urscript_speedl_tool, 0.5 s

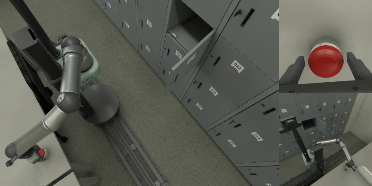R -592 1091 86, 0 100 0, -71 0 71, 80. Camera 1114, 0 92 40, 100 0 0

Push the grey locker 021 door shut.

speedl(in_tool([-0.001, 0.000, -0.015, 0.00, 0.00, 0.00]), a=5)
rq_move(70)
